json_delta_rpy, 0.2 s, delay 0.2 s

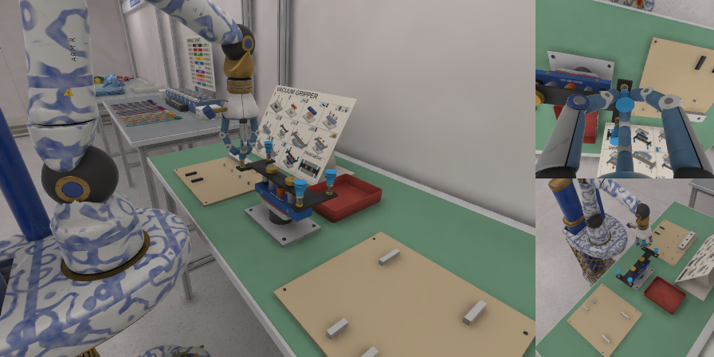R 407 52 1021, -1 3 -100, 34 94 3, 19, tips 0 -17 146, 15 9 146, -15 9 146. Base. Camera 92 -544 1269, 49 75 -44, 83 -56 -1

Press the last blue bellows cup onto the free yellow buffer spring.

{"arm": {"position": {"x": -0.2, "y": -0.4, "z": 1.9}, "grip": 0.25, "thumb": {"thumb_x": 0.0, "thumb_y": -5.3, "thumb_z": 0.0}, "index": {"index_x": 4.7, "index_y": 2.6, "index_z": 0.0}, "middle": {"middle_x": -5.0, "middle_y": 2.5, "middle_z": 0.0}}}
